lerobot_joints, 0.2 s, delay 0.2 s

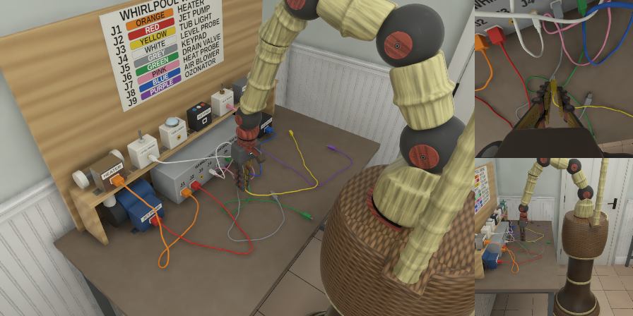R joints 3 30 39 94 12 16 0, 540 -9 925, 2 6 -100, -25 -97 -6, 13. Torso joints 416. Base. Camera 1 693 1777, 48 -60 -64, -78 -62 -1
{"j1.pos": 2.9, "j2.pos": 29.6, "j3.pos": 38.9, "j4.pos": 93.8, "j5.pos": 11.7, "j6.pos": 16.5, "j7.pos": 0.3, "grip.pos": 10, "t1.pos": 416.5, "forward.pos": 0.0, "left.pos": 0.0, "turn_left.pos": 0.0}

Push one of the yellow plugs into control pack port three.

{"j1.pos": -3.4, "j2.pos": 35.8, "j3.pos": 33.8, "j4.pos": 86.0, "j5.pos": 4.6, "j6.pos": 23.6, "j7.pos": 6.1, "grip.pos": 0, "t1.pos": 416.5, "forward.pos": -0.1, "left.pos": 0.0, "turn_left.pos": 0.0}
